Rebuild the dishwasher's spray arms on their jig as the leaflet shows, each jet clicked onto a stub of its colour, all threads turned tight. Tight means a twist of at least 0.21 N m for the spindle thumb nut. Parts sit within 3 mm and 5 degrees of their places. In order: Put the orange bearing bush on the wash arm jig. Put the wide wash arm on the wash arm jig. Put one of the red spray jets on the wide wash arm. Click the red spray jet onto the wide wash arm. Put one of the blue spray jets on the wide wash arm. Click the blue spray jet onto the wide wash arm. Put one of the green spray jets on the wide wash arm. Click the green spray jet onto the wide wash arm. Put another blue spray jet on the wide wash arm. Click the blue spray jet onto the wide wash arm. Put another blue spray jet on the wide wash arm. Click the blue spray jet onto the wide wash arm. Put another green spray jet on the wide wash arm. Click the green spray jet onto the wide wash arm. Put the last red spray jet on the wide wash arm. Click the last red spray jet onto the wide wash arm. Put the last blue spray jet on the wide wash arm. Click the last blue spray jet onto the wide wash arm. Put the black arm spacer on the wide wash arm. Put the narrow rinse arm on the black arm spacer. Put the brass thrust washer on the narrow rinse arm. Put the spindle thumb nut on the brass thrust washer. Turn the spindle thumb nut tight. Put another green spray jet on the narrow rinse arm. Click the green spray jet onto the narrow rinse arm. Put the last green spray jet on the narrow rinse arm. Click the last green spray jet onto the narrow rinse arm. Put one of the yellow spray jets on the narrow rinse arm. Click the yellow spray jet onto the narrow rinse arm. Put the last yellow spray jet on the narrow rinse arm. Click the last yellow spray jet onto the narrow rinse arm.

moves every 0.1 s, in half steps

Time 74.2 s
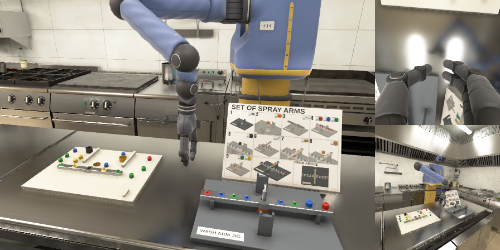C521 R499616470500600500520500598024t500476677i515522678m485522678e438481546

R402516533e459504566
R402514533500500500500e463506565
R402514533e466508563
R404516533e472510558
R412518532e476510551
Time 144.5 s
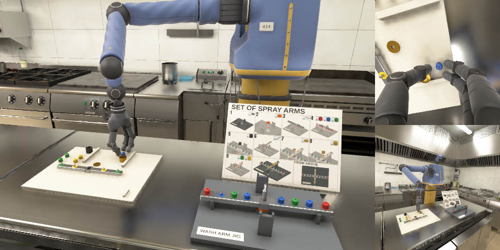C521 R428631515500600500548500588025t500475677i515523678m485523678e416489608

R503512504
R502502502
hold
hold
hold
Rt500506500i500494500m500494500
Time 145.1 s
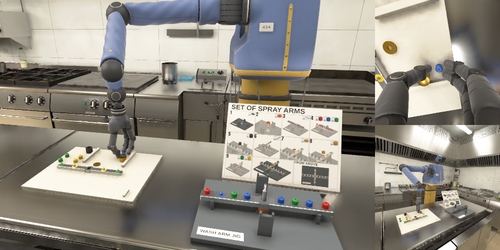C521 R428633515500600500548500588025t500475677i515523678m485523678e416489607

hold
Rt500506500i500494500m500494500
Rt500506500i500494500m500494500
Rt500501499i500498499m500498499
Rt500503499i500497499m500497499
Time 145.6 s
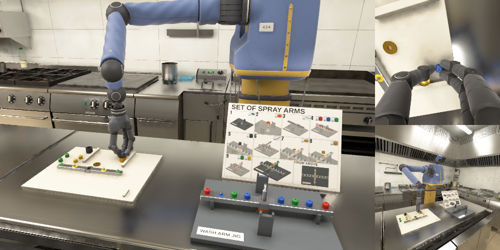C521 R428633515500600500548500588009t500483677i515515678m485515678e416489607

hold
hold
hold
hold
R504486501
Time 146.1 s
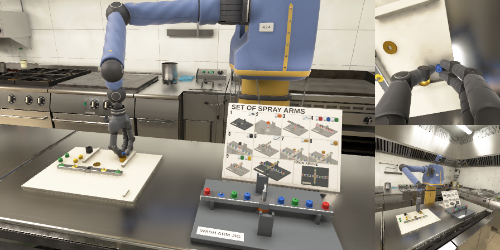C521 R428633515500600500548500588008t500484676i515514678m485514678e416489607

R506474499
R511460492
R522448484
R541440468
R558442451500498500500
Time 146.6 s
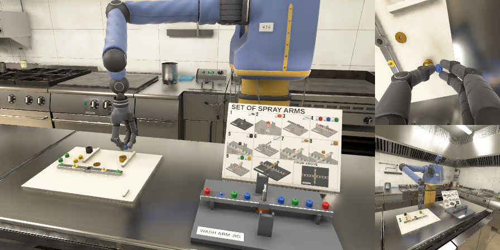C521 R433623512500600499548501588008t500484676i515514678m485514678e416487607

R572452437502494500500
R579464431502492500500
R585472428500492500500e517488414
R585476430500492500500e519488409
R585478430500492500500e524492408
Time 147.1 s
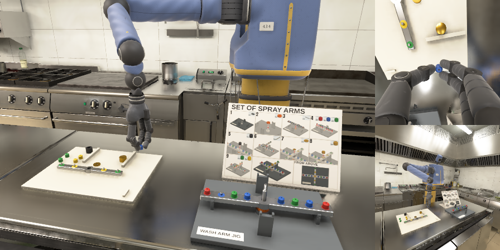C521 R456613491500600500542500591008t500484676i515514678m485514678e420483586

R583480431500492500500e529496410
R583480429500492498500e531494411
R585482428500492498500
R585484428500490500500
R585486428500490500500
